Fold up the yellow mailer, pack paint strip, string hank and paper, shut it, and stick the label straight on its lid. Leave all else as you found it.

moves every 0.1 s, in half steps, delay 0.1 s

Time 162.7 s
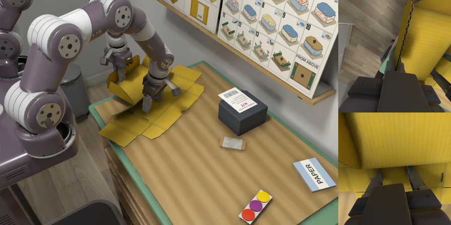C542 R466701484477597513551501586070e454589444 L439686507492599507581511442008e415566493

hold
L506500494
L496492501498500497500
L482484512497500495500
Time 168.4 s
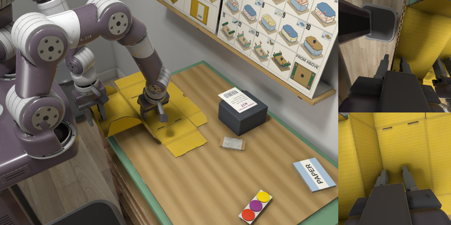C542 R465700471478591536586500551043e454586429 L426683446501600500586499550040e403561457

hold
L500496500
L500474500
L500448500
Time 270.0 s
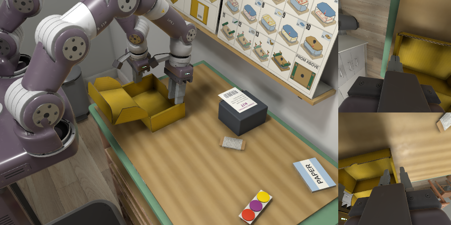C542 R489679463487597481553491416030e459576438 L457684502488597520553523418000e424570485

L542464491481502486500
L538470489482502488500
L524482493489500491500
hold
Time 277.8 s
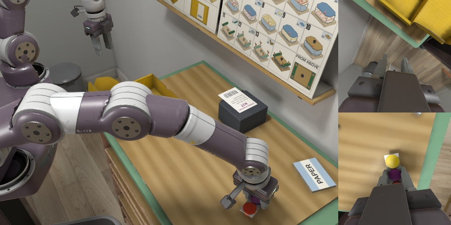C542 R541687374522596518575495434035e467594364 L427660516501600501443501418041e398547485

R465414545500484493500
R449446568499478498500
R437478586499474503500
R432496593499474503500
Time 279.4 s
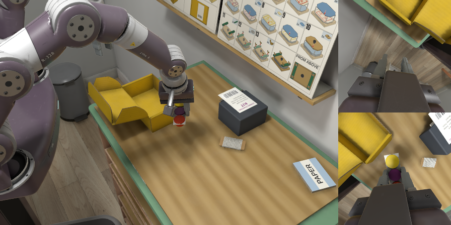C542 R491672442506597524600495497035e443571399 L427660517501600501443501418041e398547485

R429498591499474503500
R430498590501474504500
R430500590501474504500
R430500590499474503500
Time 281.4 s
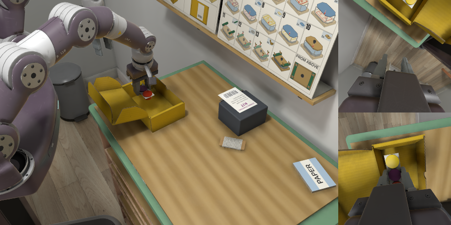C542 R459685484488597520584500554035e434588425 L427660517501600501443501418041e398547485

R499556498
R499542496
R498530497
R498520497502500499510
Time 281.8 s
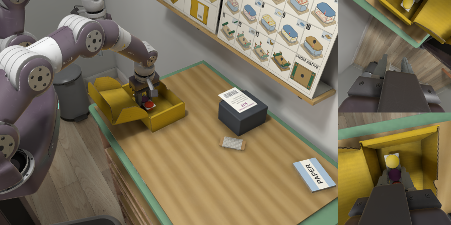C542 R459697484487597520584500555035e436597428 L427660517501600501443501418041e398547485

R498512497500500500508
R499502498
hold
hold
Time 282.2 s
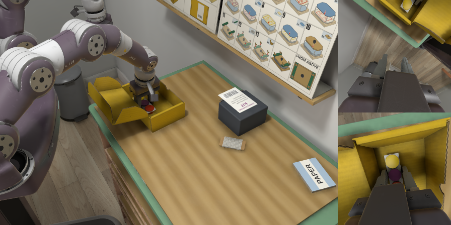C542 R459700484487597520584500554043e436599428 L427660517501600501443501418041e398547485

hold
R499494498
R499470498
R498444497
R498420497
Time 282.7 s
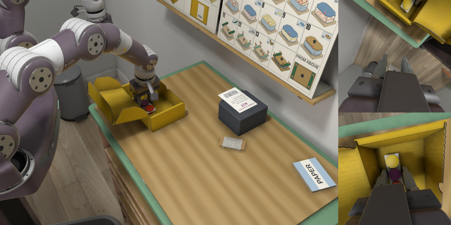C542 R459698484487597520584500554043e436597428 L427660517501600501443501418041e398547485

R498406497
R499396498503500498500
R499398498505500497500
R498416497505500497500
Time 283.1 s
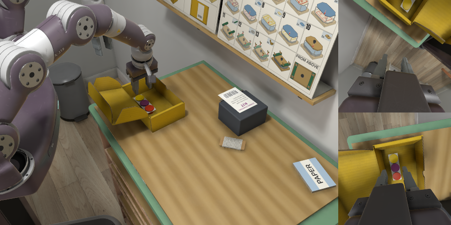C542 R459676484489597522584497554043e432580422 L427660517501600501443501418041e398547485

R498436497505500497500
R499464498
hold
R499498498
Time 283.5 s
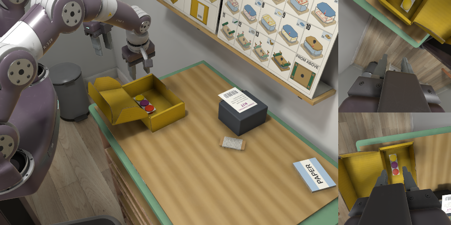C542 R459665484491597524584494554043e430575420 L427660517501600501443501418041e398547485

hold
hold
hold
R498498497
hold
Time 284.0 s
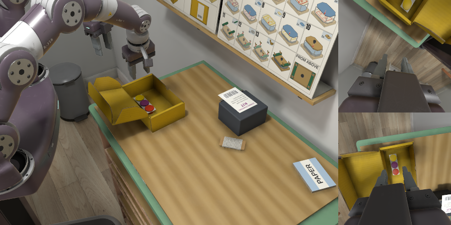C542 R459665484491597524584495554043e430575420 L427660517501600501443501418041e398547485

hold
B500500501
B502500509
B506501524
B509502541
B512503555
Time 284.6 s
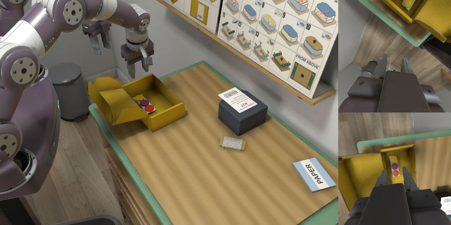C542 R458665487490597524582495557043e431575422 L424660519501600501446502416041e396547486

B514503563
B515503566
R499498496 B514503563
B512503556
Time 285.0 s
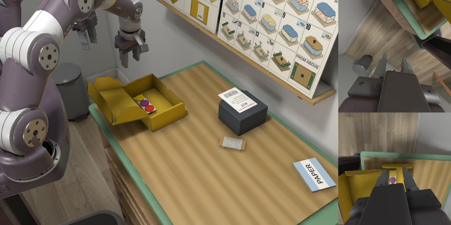C542 R448665504486597521571495571043e433575435 L409660530501600501462501408041e388547492

B510502543
L498498497 B506501528
hold
hold
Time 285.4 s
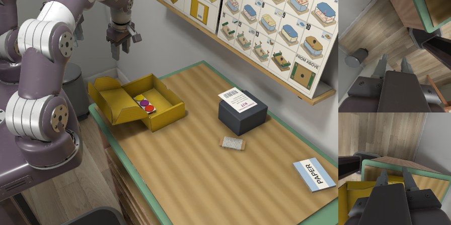C542 R439665516483597519560495580043e434575445 L397660536501600501474501403041e381547496

R502498492 L503498493 B500500500
R520502479499498498500 L523500484500494500500
R540506463497496495503 L548504475500486500500
R560510443496494493500 L574506463500478500500
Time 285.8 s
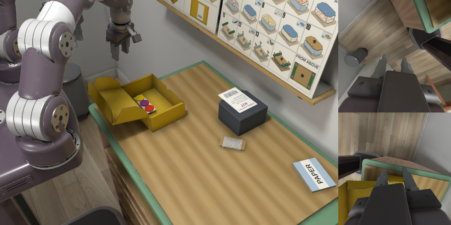C542 R440665514483597519560495580043e434575445 L398660534501600501477501403041e381547495

R575510428494492492500 L589508453500474500500
R580510422493492490500 L595508448499472498500
R581512419492492488500 L592508450501474497500
R582512421492492488500 L574506460501478497500
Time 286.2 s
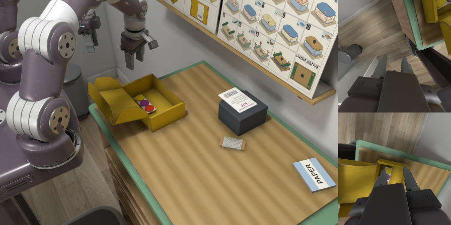C542 R456668501488598515555494583046e441571439 L417662525500600501495501400041e391548493

R580512422492492488503 L553504472499484498500
R580512422493492490500 L529500483499490498500
R582512421493492490500 L510498493
R584512420492494488500
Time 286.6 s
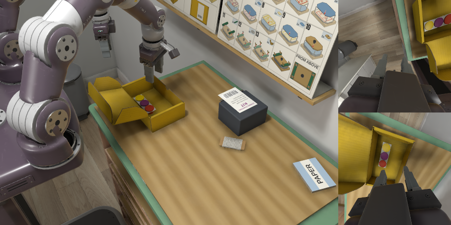C542 R474671484494599510549494587049e448569433 L429663519500600501507501400041e398550491

R584512420492492488504
R582512421492492488500
R583512423492492488500
R585512422492492488500
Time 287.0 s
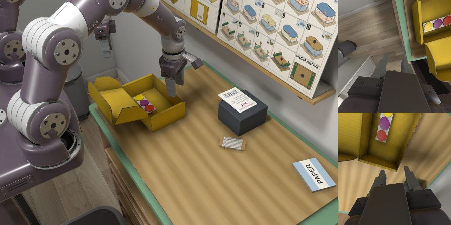C542 R494674466502600504543496590053e458570425 L429663519501600501507501400041e397550491

R582512421492492488503
R582512421492492488500
R585512422492492488500
R583512423492492488500
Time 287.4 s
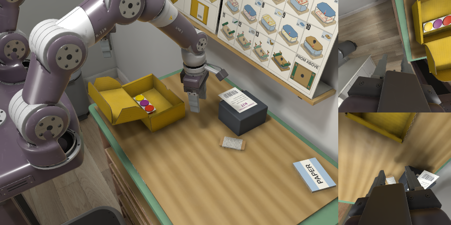C542 R513677449509600499537497593056e467573418 L429663519501600501507501400041e397550491

R578520426492492488500
R561546444493492486500
R542570462493490483500
R519570482493490486500
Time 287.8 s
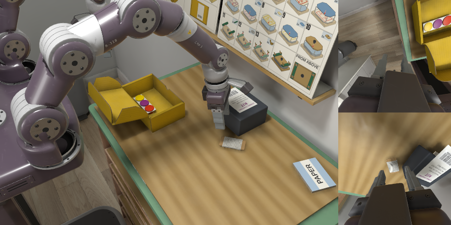C542 R527683436516599496532499595056e473578414 L429663519501600501507501400041e397550491

R507554496496494491500
R498528501498498494500
R498508501
hold
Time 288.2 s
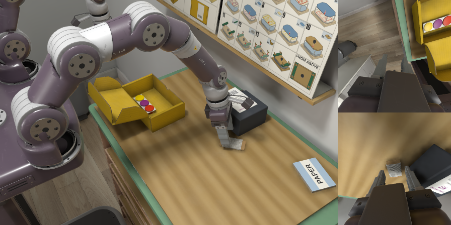C542 R529695434523597494527500596056e476586416 L429663519501600501507501400041e397550491

hold
hold
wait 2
R498498501
hold
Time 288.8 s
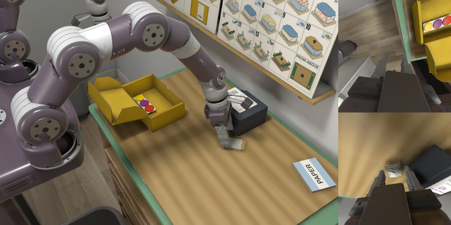C542 R529695434524597494527500596056e476586416 L429663519501600501507501400041e397550491

hold
hold
R495512496500504500508
R492524496500508500500
R493526497
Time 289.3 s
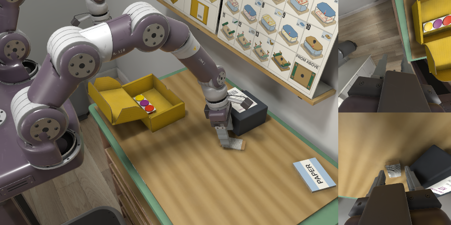C542 R529696434523597493528500596057e476587416 L429663519501600501507501400041e397550491

R497522499500502500500
R499512498
hold
hold
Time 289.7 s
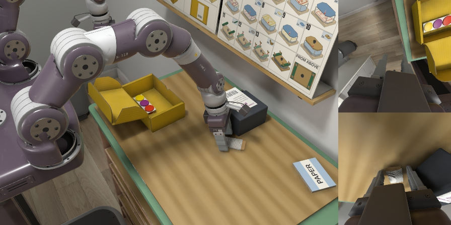C542 R529701434523597493531500595064e477590417 L429663519501600501507501400041e397550491

R497498499500500500474
hold
hold
hold
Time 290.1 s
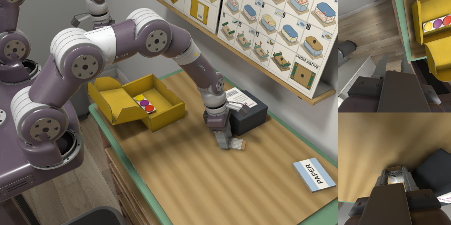C542 R528701434523597493531500595041e477590417 L429663519501600501507501400041e397550491

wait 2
R499498498500500500497
hold
R499494498
R499476498
R497452499502502499500
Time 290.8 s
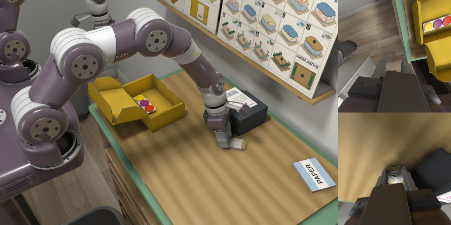C542 R528700434523597492531500595040e477590417 L429663519501600501507501400041e397550491

R496426501502504499500
R488412508500506500500
R467424527500514500500
R445446544500524500500
